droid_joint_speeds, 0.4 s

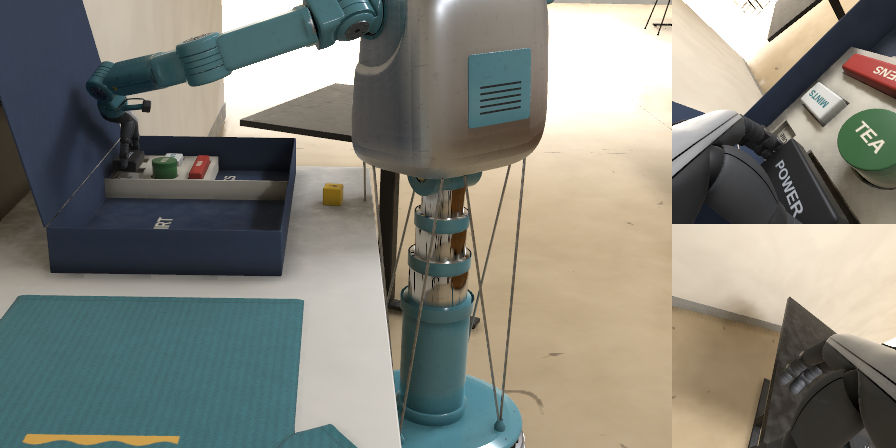R joints 2 111 -18 131 61 -30 49, 399 -368 208, 0 0 -100, 98 20 0, 68, tips 15 5 124, 21 88 126, 4 88 126. L joints 48 68 -52 55 116 -56 -68, 481 546 82, 0 0 -100, -81 58 0, 91, tips 15 7 124, 21 -99 126, 4 -100 125. Torso joints 343. Base. Camera -1497 1379 690, 76 -55 -34, -58 -81 2

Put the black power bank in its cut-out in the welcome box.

[0.00, 0.00, 0.00, 0.00, 0.00, 0.00, 0.00, 0.28, 0.000, 0.000, 0.000, 0.000, 0.000, 0.000, 0.000, 0.000, 0.000, -0.04, -0.11, 0.02, -0.16, 0.02, 0.01, -0.13, 0.21, 0.000, 0.000, 0.000, 0.000, 0.000, 0.000, 0.000, 0.000, 0.000, 0.000, 0.000, 0.000, 0.000]
